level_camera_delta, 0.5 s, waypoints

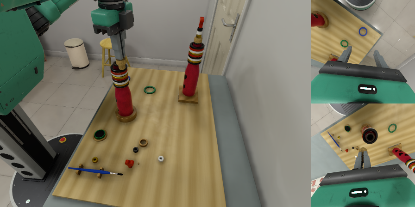R -100 225 445, 1 100 0, 40 0 92, 5. L -144 281 761, -1 100 0, -23 0 97, 70. Base. Camera 542, 0 69 73, 100 -1 0

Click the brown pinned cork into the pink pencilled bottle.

R479494543501499500495 L501500501500500500500 B500500500
